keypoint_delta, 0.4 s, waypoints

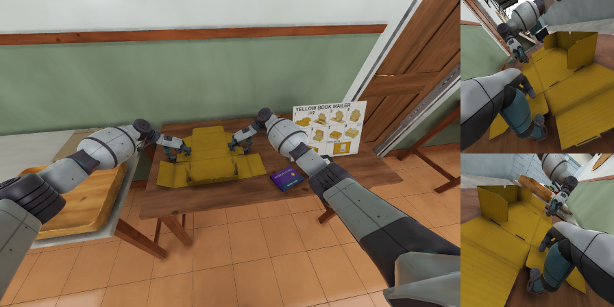R 51 665 644, -15 99 -3, -98 -15 -15, 28, tips 24 23 135, 25 90 135, 8 54 93. L -282 664 589, 15 99 3, -97 15 -17, 29, tips 25 -23 135, 25 -90 135, 8 -54 93. Base. Head -9 47. Camera 1459, 0 73 68, 100 0 0

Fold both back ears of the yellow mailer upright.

R488476498493499498505501500t500506497i500500500m500500500 L512476501507499501495501498t499494497m500500500 B500500500
